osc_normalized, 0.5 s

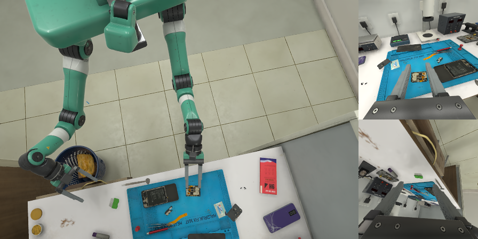R 498 -405 97, 63 31 -71, -59 79 -18, 80. L 661 -2 98, 83 -37 -41, -41 -91 0, 40. Base. Camera 605 -34 1021, -23 10 -97, 41 91 -1

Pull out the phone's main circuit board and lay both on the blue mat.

done
